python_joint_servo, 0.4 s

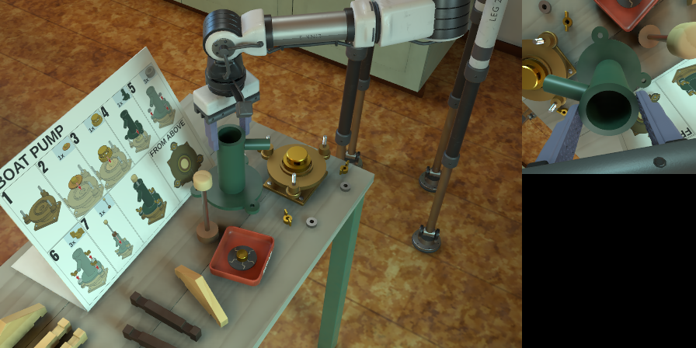R joints -9 105 96 81 75 87 -123, 745 -303 951, 0 1 -100, 80 -60 -1, 60. Torso joints 622. Camera 1557 1 1787, -65 -19 -74, -29 96 0
arm.servo_j([-0.164, 1.824, 1.682, 1.411, 1.304, 1.513, -2.153])
arm.gripper.move(0.060)
torso.move(0.622)

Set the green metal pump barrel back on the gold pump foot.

arm.servo_j([-0.280, 1.932, 1.551, 1.527, 1.219, 1.612, -1.969])
arm.gripper.move(0.050)
